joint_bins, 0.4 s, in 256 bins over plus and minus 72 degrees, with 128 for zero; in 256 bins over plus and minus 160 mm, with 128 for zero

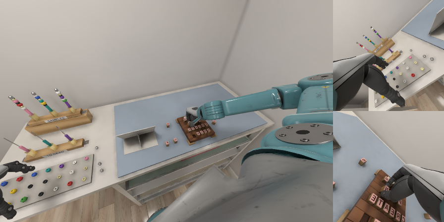R joints 50 88 -78 131 23 -56 86, 384 -386 54, 2 0 -100, 96 -29 2, 5, tips 16 33 125, 16 60 125, 7 45 63. L joints -37 122 25 135 48 -42 80, 427 256 161, 0 0 -100, -98 20 0, 96, tips 15 12 123, 21 -106 124, 4 -106 125. Torso joints 333. Base. Head -35 45. Camera 126 -46 551, 58 -41 -71, -57 -82 0

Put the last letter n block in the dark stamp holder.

127 127 127 128 126 128 129 0 128 128 128 128 128 128 128 128 128 128 128 128 128 128 128 128 255 128 128 128 128 128 128 128 128 128 128 128 128 128 128 128
